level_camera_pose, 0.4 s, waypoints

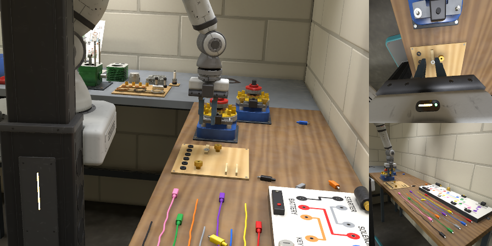R 81 387 1349, 0 100 1, 99 0 -13, 23. Base. Camera 473, 1 28 96, 100 -4 0
R520597587500600501599500487023 B500500500

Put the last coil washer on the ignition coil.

R520605577500600500599500487023
